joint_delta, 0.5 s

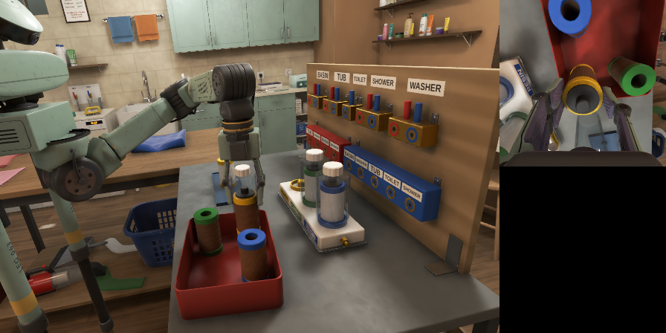R joints -40 112 75 107 65 97 -151, 642 -144 141, 0 0 -100, -98 19 0, 54. Torso joints 618. Base. Camera 597 -746 435, 9 93 -35, 99 -13 -9

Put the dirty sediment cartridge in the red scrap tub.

R498472534531535470504495 T499 B500500500
